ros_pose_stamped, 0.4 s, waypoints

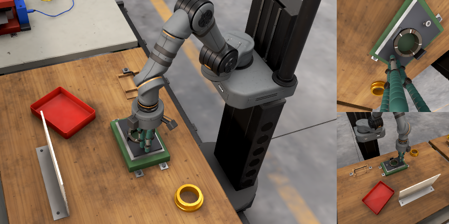R 480 202 71, 0 0 -100, -15 -99 0, 12. Base. Camera 820 1041 1209, -30 -61 -73, -92 38 6
pose: {position: {x: 0.4799, y: 0.2023, z: 0.0711}, orientation: {x: 0.997, y: -0.074, z: -0.001, w: 0.001}}
gripper: {position: 0.0122}
base: {forward: 0.0000, left: 0.0000, turn_left: 0.000}

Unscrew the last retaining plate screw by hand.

pose: {position: {x: 0.4819, y: 0.2015, z: 0.0712}, orientation: {x: 0.928, y: 0.374, z: -0.004, w: 0.000}}
gripper: {position: 0.0070}
base: {forward: 0.0000, left: -0.0007, turn_left: 0.000}
